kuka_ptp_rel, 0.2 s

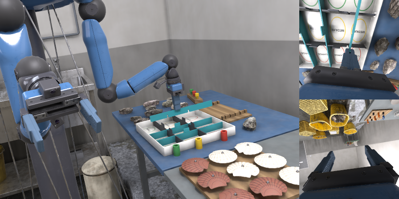R joints 32 -6 142 1 -72 0, 459 -452 335, 77 -47 -43, 53 85 0, 94. L joints 34 -5 119 -1 -112 5, 344 397 98, 3 4 -100, -64 77 1, 3. Torso joints 705. Base. Camera 800 -798 501, -43 86 -26, 90 41 -13

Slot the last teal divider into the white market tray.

R: PTP_REL {A1 -0.19, A2 0.05, A3 -0.05, A4 -0.19, A5 -0.01, A6 0.10}
L: PTP_REL {A1 -2.63, A2 -4.52, A3 3.99, A4 -0.27, A5 -0.05, A6 7.65}
L: GRIP(0.1)
